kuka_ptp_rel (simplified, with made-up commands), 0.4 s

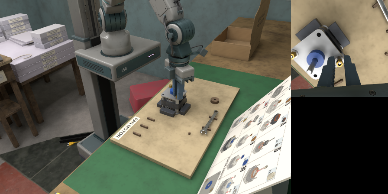R joints 30 33 17 111 -15 38 110, 516 -133 102, 0 0 -100, 92 -39 0, 15. Torso joints 528. Camera 890 -704 545, -57 61 -55, 75 65 -5

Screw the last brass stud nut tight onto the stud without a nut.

PTP_REL {A1 9.85, A2 2.36, A3 12.17, A4 -0.02, A5 -10.19, A6 2.33, A7 -39.90}
